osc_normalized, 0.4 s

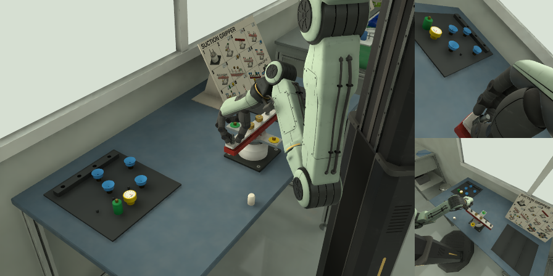R 226 -271 153, 1 -1 -100, 92 -39 1, 12, tips 20 41 149, 31 72 150, 8 73 150, -13 50 71. Base. Camera 411 812 916, -8 -82 -57, -100 10 -1

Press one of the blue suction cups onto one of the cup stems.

[0.030, -0.031, 0.226, -0.002, -0.001, 0.014, 0.62, -0.001, -0.022, 0.000, 0.000, 0.021, 0.000, 0.000, 0.011, 0.000, 0.000, -0.004, 0.043, 0.000, 0.000, 0.000]
